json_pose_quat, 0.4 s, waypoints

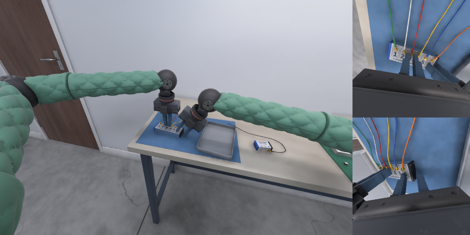R 663 138 25, 7 52 -85, -11 -84 -52, 26. L 688 212 42, 1 0 -100, -3 -100 0, 9. Camera 147 25 432, 82 22 -53, 26 -97 0
{"right": {"position": [0.663, 0.138, 0.025], "rotation": [0.272, -0.960, 0.063, -0.019], "gripper": 0.026}, "left": {"position": [0.688, 0.212, 0.042], "rotation": [0.001, -1.000, 0.014, -0.003], "gripper": 0.009}}

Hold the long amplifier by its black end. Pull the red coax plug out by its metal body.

{"right": {"position": [0.663, 0.142, 0.003], "rotation": [0.267, -0.961, 0.064, -0.016], "gripper": 0.020}, "left": {"position": [0.688, 0.212, 0.039], "rotation": [0.000, -1.000, 0.018, 0.001], "gripper": 0.010}}
